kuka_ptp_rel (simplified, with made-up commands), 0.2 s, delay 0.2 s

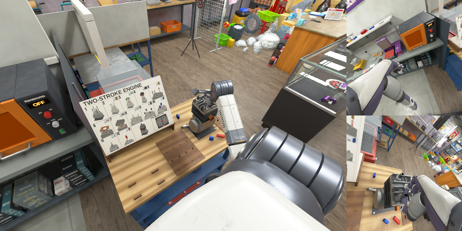R joints 0 25 40 103 14 -81 11, 417 -604 242, 1 0 -100, 72 -70 1, 0, tips 16 36 106, 18 59 108, 6 43 64, -10 41 57, -21 41 52. L joints -13 67 52 118 85 -95 16, 395 467 514, 0 -17 -98, -100 -1 0, 96, tips 15 12 123, 21 -106 124, 4 -106 125, -13 -107 122, -28 -104 102. Torso joints 905. Base. Head -44 47. Camera 107 -55 817, 49 -48 -73, -70 -72 0

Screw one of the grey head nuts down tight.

R: PTP_REL {A1 7.12, A2 -2.96, A3 -1.87, A4 -5.05, A5 -16.22, A6 -7.35, A7 15.97}
R: GRIP(0.0)
R: SET_middle({middle_x 0.0, middle_y 0.8, middle_z -0.9})
L: PTP_REL {A1 0.01, A2 0.07, A3 -0.03, A4 0.14, A5 0.01, A6 0.01, A7 0.17}
